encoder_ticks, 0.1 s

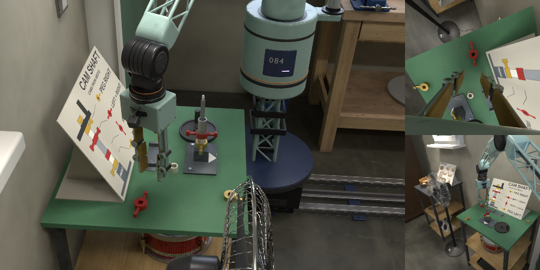R joints 26 58 70 0 53 4, 893 -425 91, -3 2 -100, -51 -86 0, 54. Torso joints 153. Camera 1955 -280 979, -81 -1 -59, -3 100 3
2347,2709,2847,2051,2657,2092,54,153

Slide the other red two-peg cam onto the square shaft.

2345,2748,2787,2045,2655,1984,54,153
